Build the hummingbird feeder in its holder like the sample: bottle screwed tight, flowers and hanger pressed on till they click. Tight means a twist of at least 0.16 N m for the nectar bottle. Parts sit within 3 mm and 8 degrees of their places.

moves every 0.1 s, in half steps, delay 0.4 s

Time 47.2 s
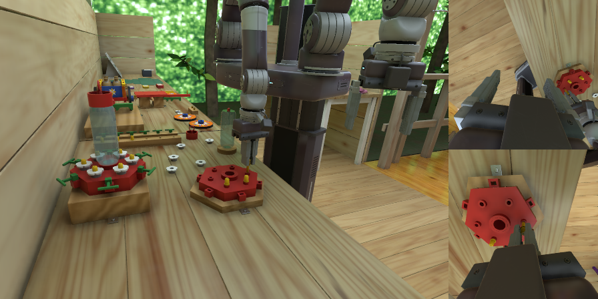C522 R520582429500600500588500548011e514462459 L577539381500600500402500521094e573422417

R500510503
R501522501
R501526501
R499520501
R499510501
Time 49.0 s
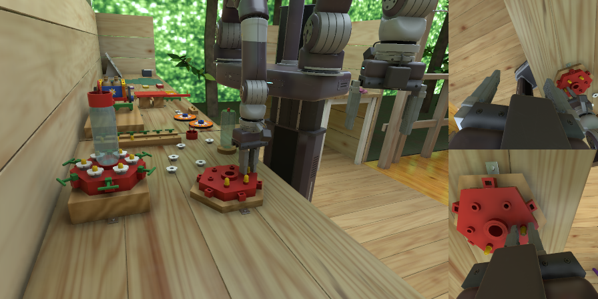C522 R520589429500600500587500549023e515467457 L577539381500600500402500521094e573422417

R475472520500502500508
R454476536
R432482550500502500500
R417488560
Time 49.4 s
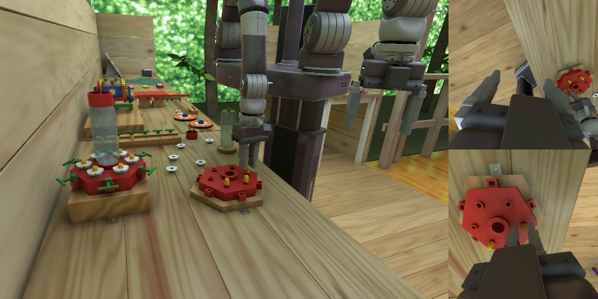C522 R519584430500600500587500549023e515464458 L577539381500600500402500521094e573422417

R411494566501504499500
R411496566
R411498566501504501500
R410500567501506501500
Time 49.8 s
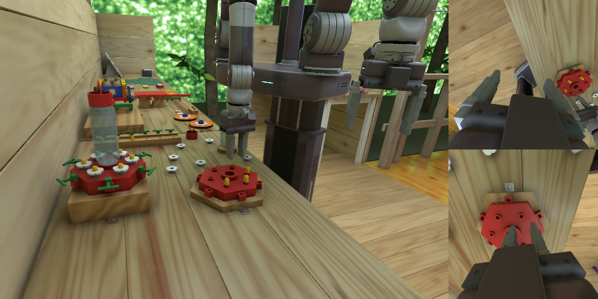C522 R508580437500600499588500547031e508458462 L577539381500600500402500521094e573422417

R410500567
R410500567501504501500
R410500567501504501500
R410500567500506500500
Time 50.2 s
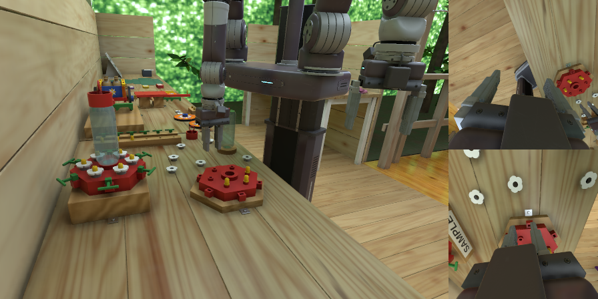C522 R490579450501600500589500545031e494454466 L577539381500600500402500521094e573422417

R410498567500506500500
R407498567
R408500568500504503500
R410502567500506503500e441506560 Le500498500
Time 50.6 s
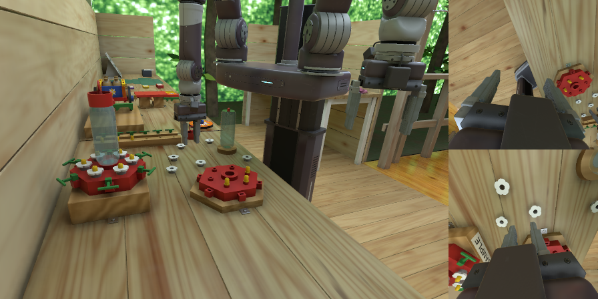C522 R471579463501600500591499542031e479453473 L577539381500600500402500521094e573422417

R410500567e448508562 Le500496500
R408498565501504501500
R408500568501504501500
R408500565501504501500
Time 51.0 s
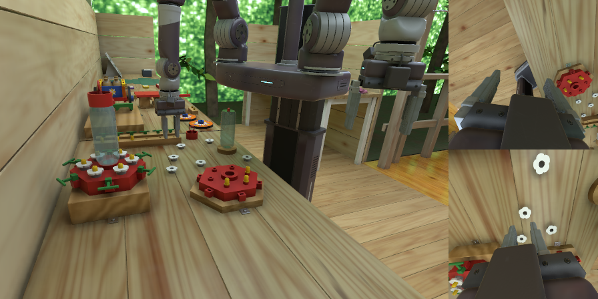C522 R452579476500600500592500539031e464453485 L577539381500600500402500521094e573422417

R410502567501504501500
R408506565501504501500
R411512566501504501500
R422522556
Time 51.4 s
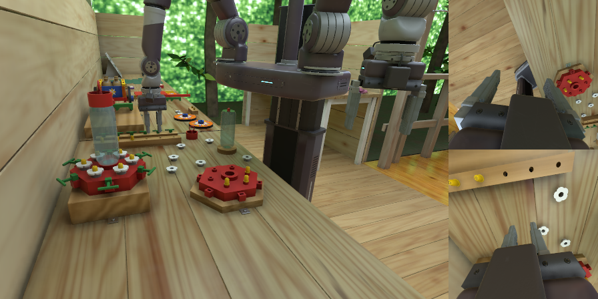C522 R433579490501600499593500536031e453455497 L577539381500600500402500521094e573422417

R438530544501502501500
R463532528
R484530515
R496518504
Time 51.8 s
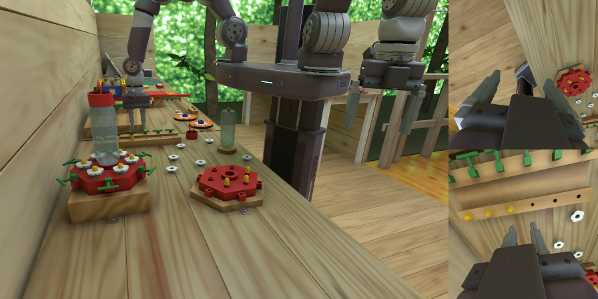C522 R415581502501600499594500533031e444460508 L576539381500600500402500521094e573422417

hold
hold
hold
hold
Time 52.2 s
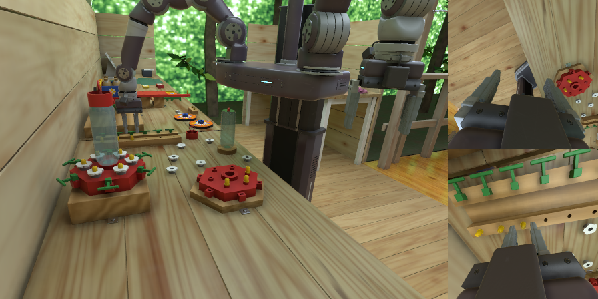C522 R408588507501600500594500533031e439467513 L576539381500600500402500521094e573422417

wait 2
R501510499
R503522497
R503528497
R501524499
